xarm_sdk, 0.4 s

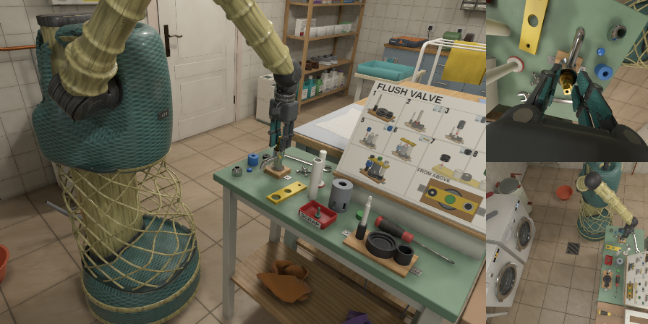R 617 70 121, -1 0 -100, -94 34 0, 30. Camera 880 -894 587, -33 81 -48, 92 40 3
arm.set_servo_cartesian([617.4, 70.2, 121.2, 179.7, -0.1, -109.7])
arm.set_gripper_position(230)

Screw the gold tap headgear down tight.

arm.set_servo_cartesian([617.4, 69.7, 121.3, 179.9, 0.1, -65.9])
